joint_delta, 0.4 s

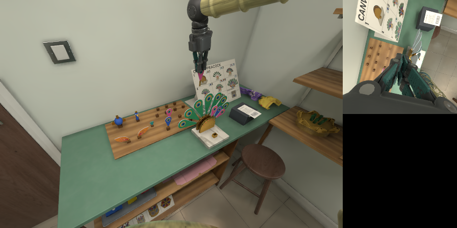R joints 142 22 44 89 -53 -79 103, 793 -142 354, 12 -18 -98, -86 -50 -2, 2. Torso joints 497. Base. Head 0 39. Camera 136 -1 596, 78 0 -63, 0 -100 0

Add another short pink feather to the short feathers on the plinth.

R575550486617484496539498 B500500500
